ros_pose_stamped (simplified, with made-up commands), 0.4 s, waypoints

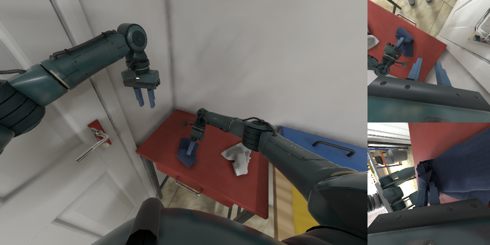R 487 -133 836, -51 49 -71, 65 -32 -69, 7. L 539 28 1124, 0 0 -100, 43 90 0, 34. Base. Camera 112 -19 1379, 74 -17 -65, -22 -98 0
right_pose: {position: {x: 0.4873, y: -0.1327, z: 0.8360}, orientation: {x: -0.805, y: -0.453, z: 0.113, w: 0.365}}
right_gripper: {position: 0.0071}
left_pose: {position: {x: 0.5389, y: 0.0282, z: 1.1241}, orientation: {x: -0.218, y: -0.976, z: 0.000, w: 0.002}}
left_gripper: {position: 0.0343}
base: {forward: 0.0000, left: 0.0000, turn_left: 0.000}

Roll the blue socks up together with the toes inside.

right_pose: {position: {x: 0.4893, y: -0.1348, z: 0.8337}, orientation: {x: -0.802, y: -0.456, z: 0.117, w: 0.368}}
right_gripper: {position: 0.0040}
left_pose: {position: {x: 0.5388, y: 0.0282, z: 1.1244}, orientation: {x: -0.218, y: -0.976, z: 0.000, w: 0.002}}
base: {forward: -0.0001, left: 0.0000, turn_left: 0.000}
